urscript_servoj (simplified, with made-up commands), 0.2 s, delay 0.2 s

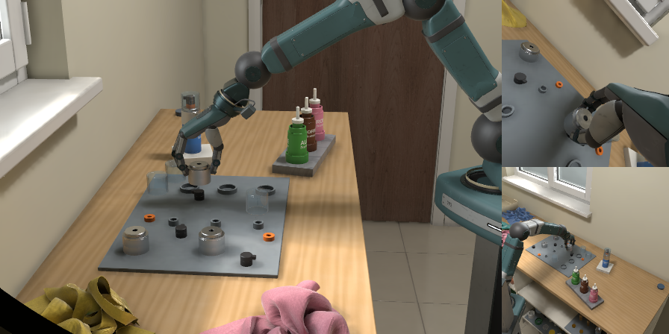R joints 28 27 94 22 0, 616 -284 888, 0 0 -100, 88 -48 0, 39, tips 15 20 124, 25 74 125, 7 74 125. Torso joints 473. Base. Camera 1145 991 1411, -42 -83 -35, -89 46 -1
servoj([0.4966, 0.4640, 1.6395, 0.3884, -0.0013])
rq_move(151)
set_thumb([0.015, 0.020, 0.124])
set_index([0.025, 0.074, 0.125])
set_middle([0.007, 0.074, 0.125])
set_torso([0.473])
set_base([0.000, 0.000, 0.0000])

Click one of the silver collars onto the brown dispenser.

servoj([0.6450, 0.3363, 1.7013, 0.4602, -0.0003])
rq_move(190)
set_thumb([0.018, 0.056, 0.112])
set_index([0.022, 0.055, 0.120])
set_middle([0.006, 0.055, 0.119])
set_base([0.000, 0.000, -0.0001])
